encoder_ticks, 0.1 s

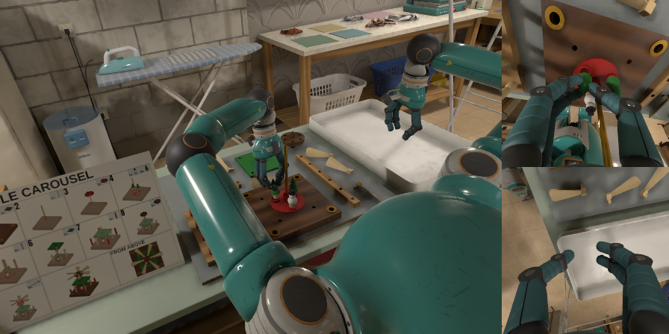R joints 131 121 -71 127 -68 104 -126, 355 -405 202, 12 -8 -99, 95 -29 14, 32, tips 0 -25 145, 12 24 146, -12 24 147. L joints 137 30 -90 71 -59 89 -23, 500 -61 105, -18 -1 -98, 1 -100 1, 6, tips 0 12 145, 12 -12 147, -12 -10 146. Torso joints 345. Base. Camera -108 403 671, 70 -45 -55, -58 -81 -8
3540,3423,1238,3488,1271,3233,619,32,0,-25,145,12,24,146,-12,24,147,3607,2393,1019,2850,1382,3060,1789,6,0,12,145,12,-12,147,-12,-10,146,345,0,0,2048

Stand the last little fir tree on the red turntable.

3540,3422,1238,3488,1271,3234,619,33,0,-25,145,12,24,146,-12,25,147,3619,2434,1014,2944,1337,2991,1834,0,0,4,142,12,-5,144,-12,-5,144,345,0,0,2048
